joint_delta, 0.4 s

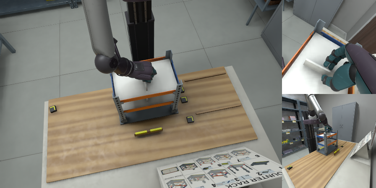R joints 39 60 20 89 18 59 -124, 458 -75 265, -16 6 -99, 1 100 5, 18, tips 15 30 124, 24 63 125, 7 64 125, -10 41 64, -22 40 57. Torso joints 972. Base. Camera 930 -140 992, -47 4 -88, 19 98 -5

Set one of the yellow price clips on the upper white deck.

R507452510515503528518499t500500500i501500500m500500500r500500502l500500502
